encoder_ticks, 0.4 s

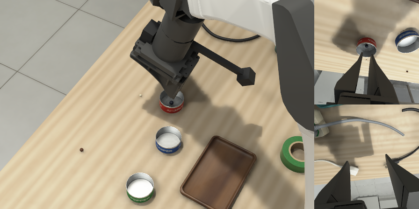R joints 1 22 78 79 89 -3, 394 -294 122, 3 2 -100, -7 100 2, 75. L joints 30 22 94 50 99 29, 398 109 48, 28 1 -96, -1 100 1, 17. Camera 178 572 691, 29 -52 -80, -87 -49 1
2057,2299,2932,2943,3057,2012,75,2391,2298,3119,2613,3171,2383,17

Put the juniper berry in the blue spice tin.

2057,2299,2932,2943,3057,2012,75,2391,2303,3122,2607,3171,2384,17
